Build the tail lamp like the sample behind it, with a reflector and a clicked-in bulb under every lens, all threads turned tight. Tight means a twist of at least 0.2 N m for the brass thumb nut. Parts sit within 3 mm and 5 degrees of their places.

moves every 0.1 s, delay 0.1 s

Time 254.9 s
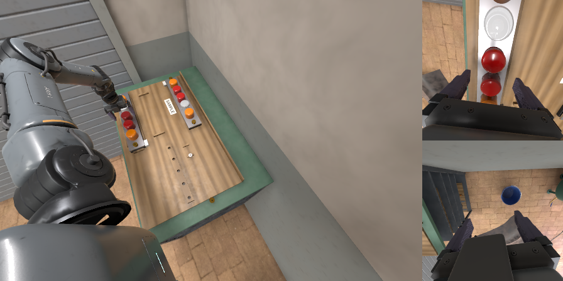C561 R587645193500600500557500418094e576526137 L372685391501600500592499540094e387563334 E555561

L492506515500497501500
L495506510
L498505506
L499504503
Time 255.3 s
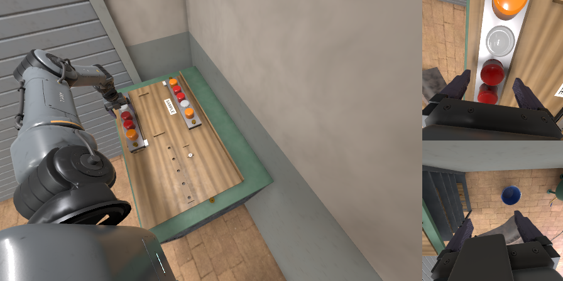C561 R587645193500600500557500418094e576526137 L369688397500600500589500545094e390571337 E555561

hold
L500501500
hold
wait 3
L500511500
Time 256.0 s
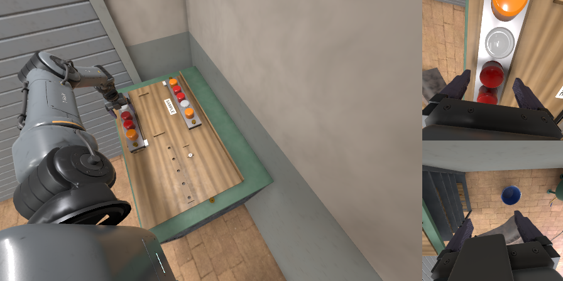C561 R587645193500600500557500418094e576526137 L369689398500600500590500544094e391573337 E555561

L500522500
L500528498
L499526499
L499520500
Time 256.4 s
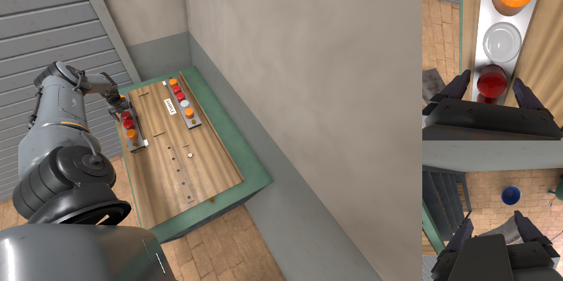C561 R587645193500600500557500418094e576526137 L369698397500600500590500544094e393580338 E555561

L500513501
hold
L500501500
hold
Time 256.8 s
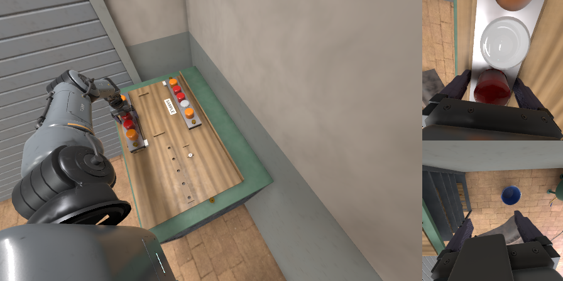C561 R587645193500600500557500418094e576526137 L369703397500600500590500544094e396587338 E555561

L500500500500500500460
L500501500500500500460
L500501500500500500460
hold
L500501500500500500460
L500501500500500500490
